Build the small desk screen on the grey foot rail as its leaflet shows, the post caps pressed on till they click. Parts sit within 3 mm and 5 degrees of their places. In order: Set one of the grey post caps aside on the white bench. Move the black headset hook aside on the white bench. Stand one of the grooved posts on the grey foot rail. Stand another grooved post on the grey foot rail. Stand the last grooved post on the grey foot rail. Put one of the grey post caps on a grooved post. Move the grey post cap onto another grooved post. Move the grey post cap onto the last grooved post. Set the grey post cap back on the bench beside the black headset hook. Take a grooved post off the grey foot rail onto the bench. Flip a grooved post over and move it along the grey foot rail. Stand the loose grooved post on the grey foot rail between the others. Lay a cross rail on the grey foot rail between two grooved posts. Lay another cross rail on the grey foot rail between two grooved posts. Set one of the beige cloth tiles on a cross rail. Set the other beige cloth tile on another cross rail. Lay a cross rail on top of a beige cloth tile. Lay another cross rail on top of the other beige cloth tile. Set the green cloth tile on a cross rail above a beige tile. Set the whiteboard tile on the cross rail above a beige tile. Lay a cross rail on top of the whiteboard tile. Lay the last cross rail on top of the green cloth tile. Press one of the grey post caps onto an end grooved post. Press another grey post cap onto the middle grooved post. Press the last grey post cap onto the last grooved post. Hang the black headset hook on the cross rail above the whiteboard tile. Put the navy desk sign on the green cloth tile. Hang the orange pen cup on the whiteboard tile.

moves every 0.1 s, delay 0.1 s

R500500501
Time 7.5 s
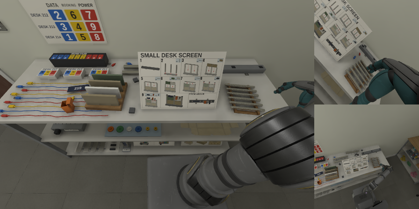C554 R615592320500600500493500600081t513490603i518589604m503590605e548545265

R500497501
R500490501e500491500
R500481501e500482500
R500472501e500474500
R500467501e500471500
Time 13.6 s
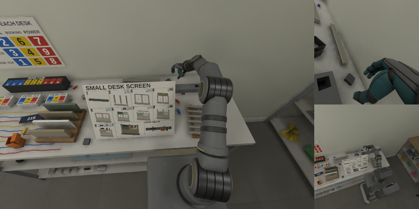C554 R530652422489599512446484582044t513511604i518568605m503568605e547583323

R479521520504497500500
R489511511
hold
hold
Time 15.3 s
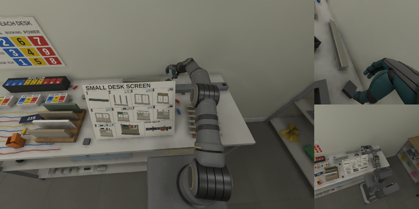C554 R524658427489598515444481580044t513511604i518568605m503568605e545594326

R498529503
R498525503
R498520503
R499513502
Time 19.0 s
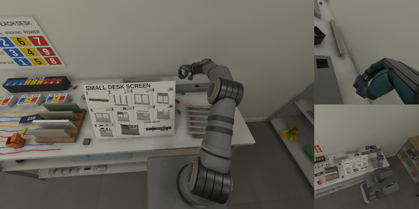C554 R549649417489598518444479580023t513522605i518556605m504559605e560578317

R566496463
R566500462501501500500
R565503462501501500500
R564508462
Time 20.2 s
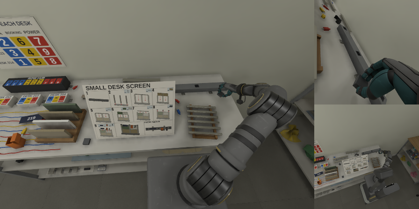C554 R606658383488597522446476580023t513522605i518556605m503559605e586582301

R515508490
hold
hold
hold
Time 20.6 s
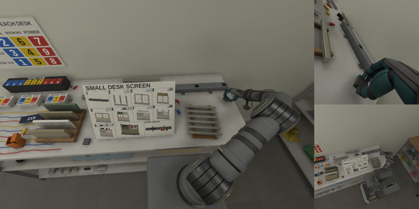C554 R612661380488597522447476581023t513522605i518556605m503559605e588584301

hold
hold
Rt501507498i499494499m500497500
R499500501
R498500501
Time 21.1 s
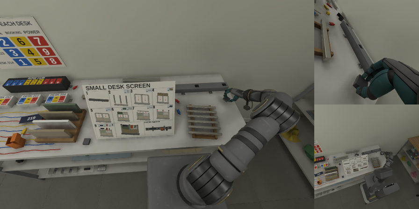C554 R612661380488597521447476581022t513522604i517556605m503558605e588584301

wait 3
R500500500
hold
R500501500501500500500
R500508499503499501500
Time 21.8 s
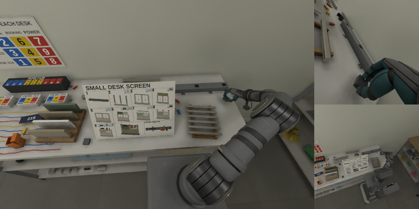C554 R612661380488597522447476581022t513522604i517556606m503558606e588584301

R501515499504499502500
R501518498504499502500
R501516499503499502500
R500513499502499501500
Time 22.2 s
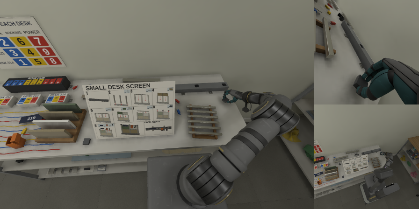C554 R612666380486596525446472579022t513522604i517556606m503558606e590587300

R500511500
hold
R500504500
hold
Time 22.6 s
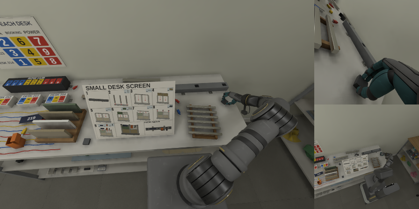C554 R612669380486595526446470579022t513522604i517556606m503558606e591590300

hold
hold
Rt500503499i500497499m500498499
Rt499500500i501500500m500499500
Rt500499500i500501500m500501500
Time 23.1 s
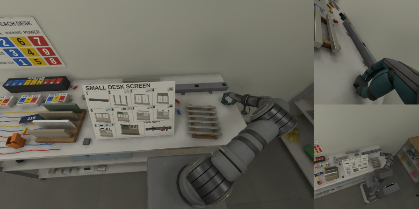C554 R612669380486595526446470579023t513521604i517556605m503558606e591590300

Rt500498500i500502500m500502500
Rt500498500i499503500m500503500
Rt500497500i500504500m500504500
Rt500490500i500510500m500508500
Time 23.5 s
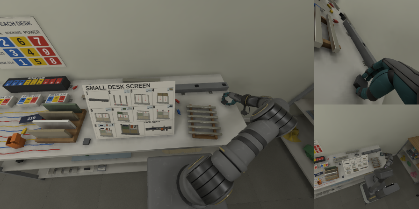C554 R612669380486595526446470579027t512520604i517559605m503561606e591590300

Rt500488500i500509500
Rt501487501i500507500
Rt501488501
Rt501489500
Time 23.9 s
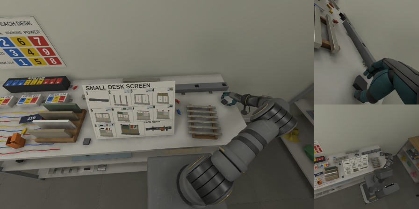C554 R612668380486595526446470579043t513512604i517568606m503568606e591589300

hold
R501497498
R503487495t500491500
R503476493t500504501i501495500m500494500
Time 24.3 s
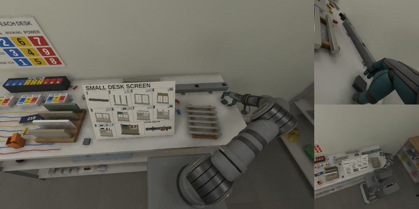C554 R612668379486596526446471579050t513505604i517568606m503568606e590588300

R503466492t500513501i501489500
R493467497500500501500t500513500i500492500
R478473505498499503500t500510500i500494500m500494500
R461480513497499505500t500501499i500497499m500496499
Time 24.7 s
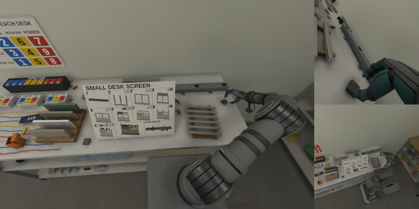C554 R611658378485595526446470579031t513517605i518559606m503561606e588581298

R449484519496499506500t500505499i500494499m500495499e478480510
R447487521496499505500t500504500i500499500m500498500e478482511
R451489520496499505500t500503500i500499500m500499500
R463492515t500506499i500497500m500498500
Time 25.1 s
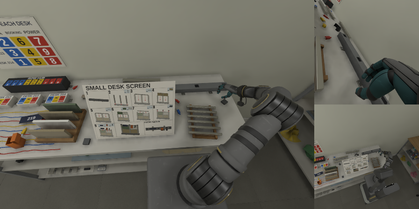C554 R596654384480595522447471580023t513521605i518556605m503557605e582576301

R477495509t500501500i500501500m500499500
R489497504499500501500m500500501
Rm500501500
hold
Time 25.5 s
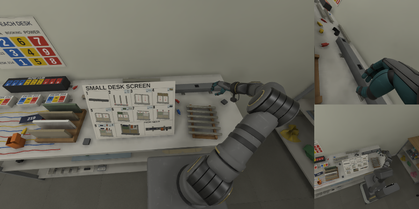C554 R590652386478595520447471580022t513522604i518556605m503557606e580574302

hold
B500499500
B500491500
B501478500
B502470500
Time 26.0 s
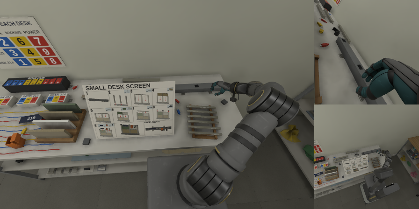C554 R590652386478595520447471580023t513522604i518557605m503557605e583574302

B502474500
B501487500
hold
hold
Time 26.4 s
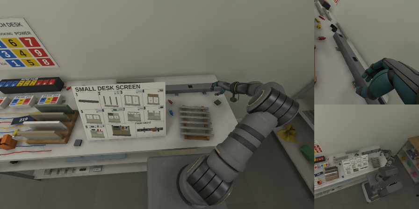C554 R589653386477595520447471580023t513522604i518557605m503557605e579574301

hold
hold
hold
hold
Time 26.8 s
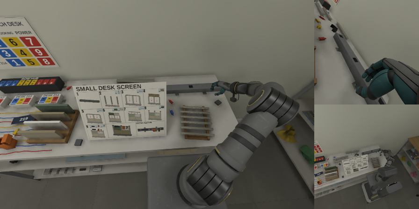C554 R590653386478595520447471580023t513522604i518557605m503557605e580574302

R486497505499500501500
R472495511497500503500
R455492518496500504500
R443490522496500505500
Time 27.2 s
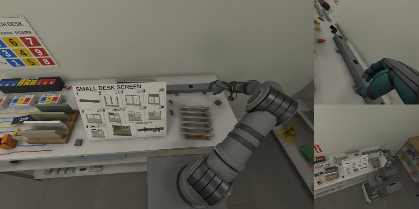C554 R583652388475595518448472581023t513522604i518557605m503557605e578573303

R437489524495500506500
R433490525495500506500
R432491525495499506500
R431492524496499506500
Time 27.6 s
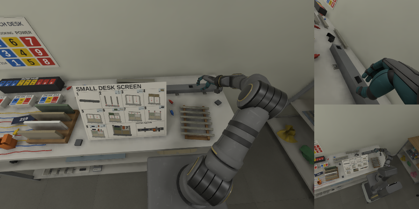C554 R563648395470594513450473582023t513522604i518557605m503557605e571571306

R431494522496499506500
R430496521496500506500
R430498520495500506500
R430500519495500507500
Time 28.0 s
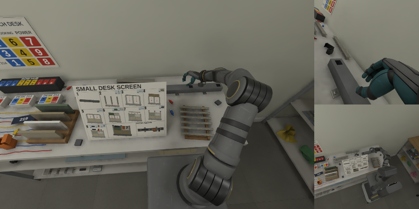C554 R542647402464593508451474583023t513522604i518557605m503557605e564572311

R430503517495499507500
R429506515496499507500
R429509513496499507500
R429512511496499507500
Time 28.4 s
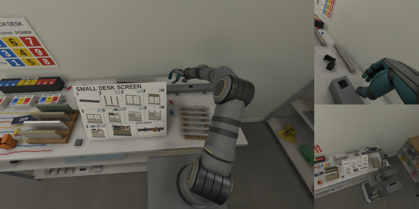C554 R520648406457590503452475584023t513522604i518557605m503557605e557576316

R430515508496498507500
R431517506496498508500
R432521503497497508500
R435523502497498508500
